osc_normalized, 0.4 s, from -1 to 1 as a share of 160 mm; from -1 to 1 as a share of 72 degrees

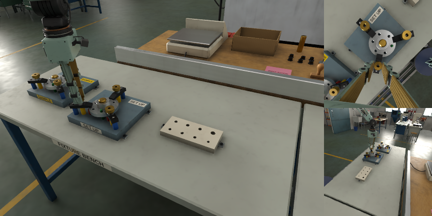R 760 478 121, 0 0 -100, -82 -57 0, 33. Base. Camera 287 -204 579, 69 43 -58, 50 -86 -5

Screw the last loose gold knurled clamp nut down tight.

[-0.002, -0.005, -0.001, 0.000, 0.000, -0.492, 0.79, 0.000, 0.000, 0.000]
